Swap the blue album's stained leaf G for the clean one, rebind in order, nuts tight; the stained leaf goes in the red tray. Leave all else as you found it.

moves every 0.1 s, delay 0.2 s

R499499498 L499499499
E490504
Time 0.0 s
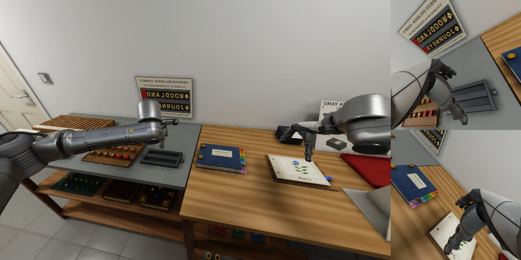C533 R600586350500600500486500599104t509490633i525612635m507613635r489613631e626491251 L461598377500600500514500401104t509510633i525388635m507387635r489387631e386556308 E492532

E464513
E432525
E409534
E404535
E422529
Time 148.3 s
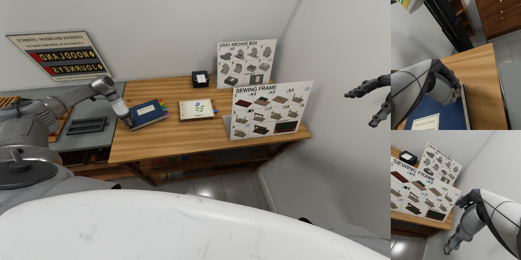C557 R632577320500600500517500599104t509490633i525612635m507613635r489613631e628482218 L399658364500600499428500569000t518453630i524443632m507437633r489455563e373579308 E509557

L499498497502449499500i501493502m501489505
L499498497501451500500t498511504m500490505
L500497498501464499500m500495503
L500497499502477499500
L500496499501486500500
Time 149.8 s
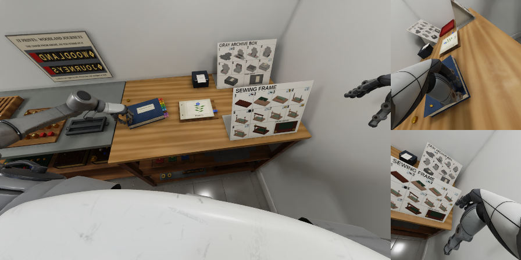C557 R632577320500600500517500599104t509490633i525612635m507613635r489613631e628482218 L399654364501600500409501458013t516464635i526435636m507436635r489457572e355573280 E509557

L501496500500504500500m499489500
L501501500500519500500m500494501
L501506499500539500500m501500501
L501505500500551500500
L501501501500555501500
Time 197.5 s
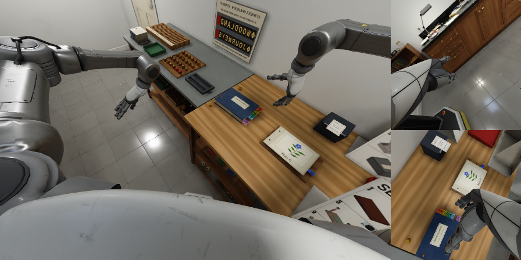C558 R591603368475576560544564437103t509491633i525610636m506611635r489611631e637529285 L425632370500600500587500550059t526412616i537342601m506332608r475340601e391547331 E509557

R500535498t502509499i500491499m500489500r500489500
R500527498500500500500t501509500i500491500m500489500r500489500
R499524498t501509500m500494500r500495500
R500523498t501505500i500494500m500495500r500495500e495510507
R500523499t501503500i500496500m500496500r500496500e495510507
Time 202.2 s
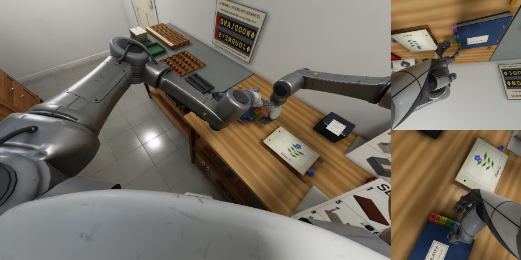C558 R591639368475576560544564437059t512513634i525588635m506589635r489589631e633548291 L562581359545475585448415502059t526412616i537342601m506332608r475340601e449554346 E509557

L480489496505487510500e513495499
L482489496505488509500e512495499
L483491495504490507500e510495499
L486492495503492506500e508497499
L489493496503494505500e506500499
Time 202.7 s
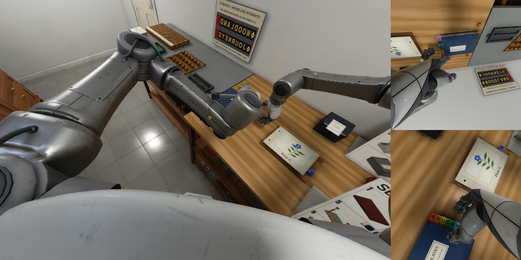C558 R591639368475576560544564437059t512513634i525588635m506589635r489589631e633548291 L550575358528473592467407482059t526412616i537342601m506332608r475340601e457551345 E509557

L491494497502495504500
L494496498
hold
hold
hold
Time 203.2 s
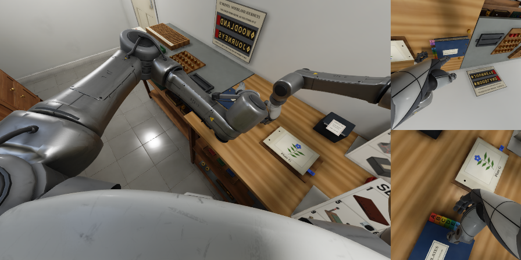C558 R591639368475576560544564437059t512513634i525588635m506589635r489589631e633548291 L546573357523472593474406478059t526412616i537342601m506332608r475340601e459550345 E509557

Le504483501
Re499504502 Le507464500
L499498498e510456497
Le511454495
Le513454492
Le515455489
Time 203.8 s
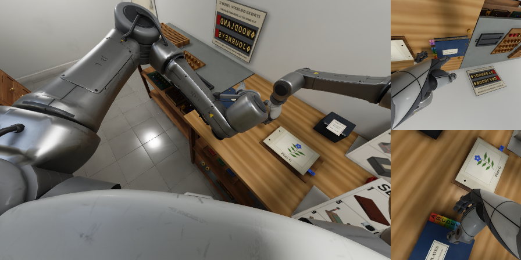C558 R591638368475576560544564437059t512513634i525588635m506589635r489589631e633548291 L546573356523471593474406477059t526412616i537342601m506332608r475340601e462537344 E509557

L498499500e512468490
hold
hold
hold
L498522499i500502503m500501501r500502503
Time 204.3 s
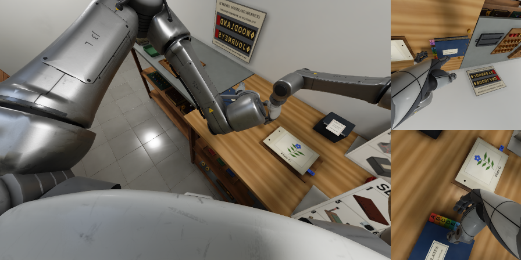C557 R591639368475576560544564437059t512513634i525588635m506589635r489589631e633548291 L546573357523471593474406478059t526412616i537342601m506332608r475340601e468519340 E509557

L498545499i499506507m500505505r501506507
R499499499 L498550499i499509510m500508508r501509510
L498543498i499510510m500508508r501511511e510531501
L498535498i498511510m500507506r501512511
L499528498500500501500i498514511m500506504r502515511
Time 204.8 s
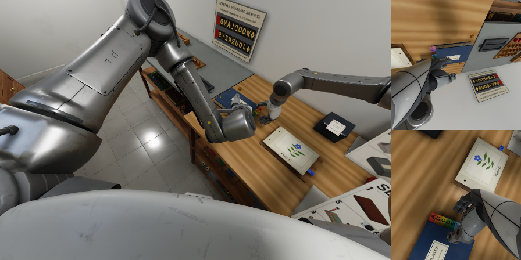C558 R591639368475576560544564437059t512513634i525588635m506589635r489589631e633548291 L546593357523471593474406478048t526412616i536351611m506343620r476349611e473534341 E509557

L498524498i499506505m500506503r501506505
L498523499i499509506m500507503r501508505
L499523499i500501501m500490490r500503502
L499523499t500499499i499506504m500497496r501508505
L499522499i498512506m500513507r502514507e499525499
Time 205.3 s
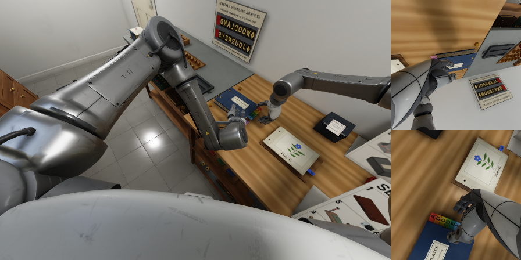C558 R591639368475576560544564437059t512513634i525588635m506589635r489589631e633548291 L546606357523471593475406477036t526412616i534364621m506356630r478363622e475542341 E509557

L498521499t500498498i498515507m500521513r502517508e493530500
L498513499t501498497i498513505m500517509r502515506e494521500
Lt500501501i501492496m500496497r499490495
Lm500491495
hold
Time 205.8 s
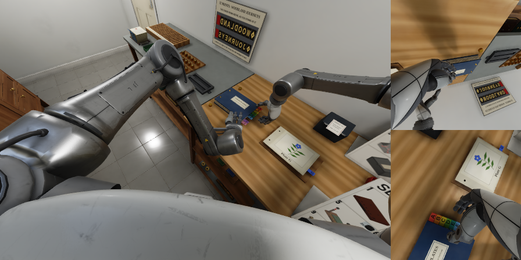C558 R591639368475576560544564437059t512513634i525588635m506589635r489589631e633548291 L546616356523471593475406477019t527409613i532380629m506369635r480382631e474555341 E509557

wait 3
L498499499
L498499499
L498499499
hold
hold
Lt498510502
hold
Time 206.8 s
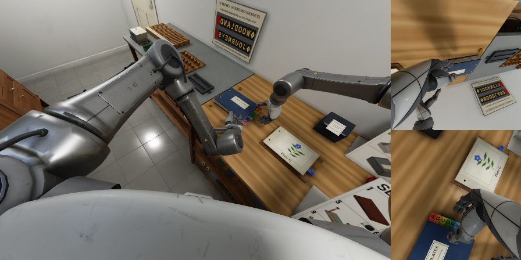C558 R591639368475576560544564437059t512513634i525588635m506589635r489589631e633548291 L546616356523472593475406478032t526412616i533368623m506359630r479367624e474555341 E509557

Lt498511503
Lt498512503
Lt499508501
hold
hold
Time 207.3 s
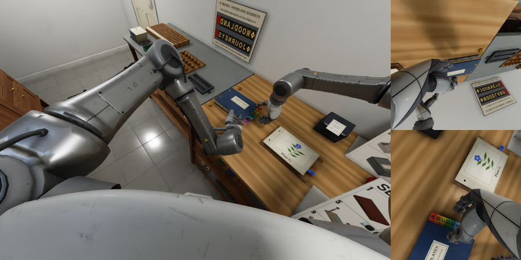C558 R591639368475576560544564437059t512513634i525588635m506589635r489589631e633548291 L546616356523472593475406478044t524423619i533368623m506359630r479367624e474555341 E509557

hold
hold
R496507503
R494514507
R494517508
R493516508500499500500 L498499500
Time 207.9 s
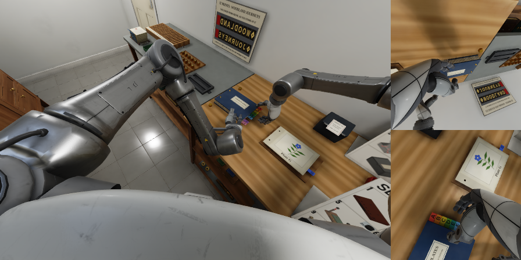C557 R591640369475576560544564437059t512513634i525588635m506589635r489589631e632549292 L546616356523472593475406478049t523429619i533368623m506359630r479367624e474555341 E509557

R493511507 Lt500500499
R493506507 Lt500499499
R493502507
R493500507 L499500499t500501501
R493499507 L500505501t500501501
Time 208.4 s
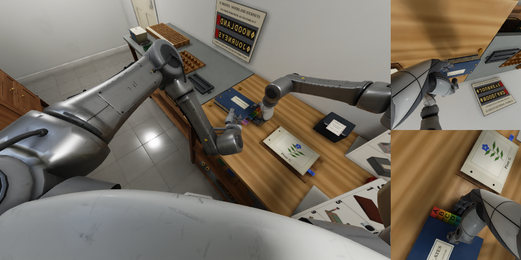C558 R588648373474576559545564437059t512513634i525588635m506589635r489589631e628554296 L545616357523472593475406478049t523428618i533368623m506359630r479367624e474555341 E509557

R493498506 L501510502e496515499
R495494504502500501500 L501512503500500499500e493520499
R496489502503500502500m500501500 L500512504e494517499
R497486500503500502500r500496500 L500512503e498514498
R498485500504500502500r500494500 L500512502500500500500e499512498
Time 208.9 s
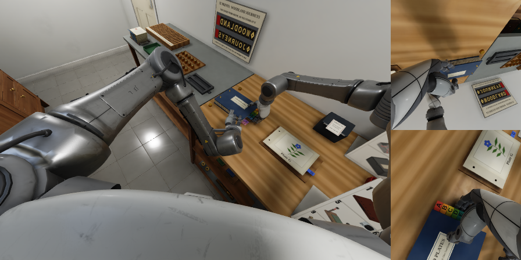C558 R585647377474576560545564438059t512513634i525588635m506589635r489593631e625555299 L546620358523472593475406478049t523429619i533368623m506359630r479367624e472560340 E509557

R498486500504500502500 L500512502e499514497
R497486500503500502500r500493500 L500511502e498514497
R497486500503500502500 L500506502t500499499e498509498
R497486500503499502500r500493500 L499502500
R498486499503499502500
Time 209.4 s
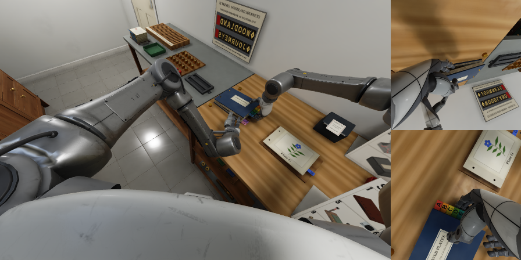C558 R584640378471571565542570442060t512513634i525589635m506589635r489591631e629551295 L547627360522471593474406477049t523429619i533368623m506359630r479367624e471568339 E509557

R498488499503500502500r500494499 Lt500501501
R498492499
hold
hold
hold
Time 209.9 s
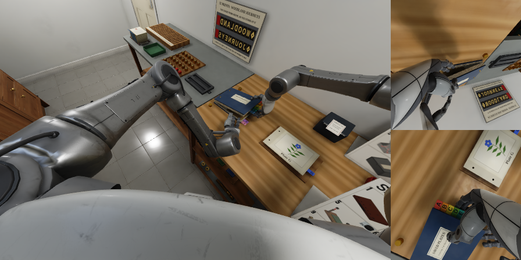C558 R584635378469567568541574446060t512513634i525589635m506589635r489589631e631550293 L547627360523472593474406478049t523429619i533368623m506359630r479367624e471568339 E509557

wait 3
L499499499
Lt500499499
Rr499496500
hold
L499499499t500501500
Rr500496500
L500499499
L501500499501499500500
Rr501496500 L502500503
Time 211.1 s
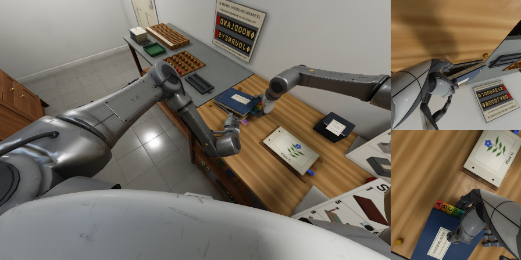C558 R584635378469567568541574446060t512513634i525589635m506589635r488589631e631550293 L547627360523472593474406478049t523429618i533368623m506359630r479367624e471568339 E509557

L503501511501499500500
L503501516
L503502517501500500500t500499500
Rr500496499 L503501517e495511499
L504501517501500499500e493513499
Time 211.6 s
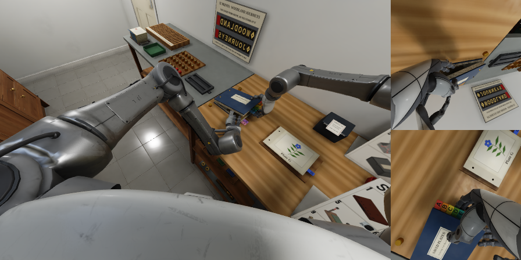C558 R584635378469567568541574446060t512513634i525589635m506589635r489589632e631550293 L549628364521470593475406476050t523429619i533368623m506359630r479367624e472569338 E509557

L503502517502500499500t500499499e498508498
L504502516
L504502514502500500500
L503502514502500500500t500501501
L503502513503500499500
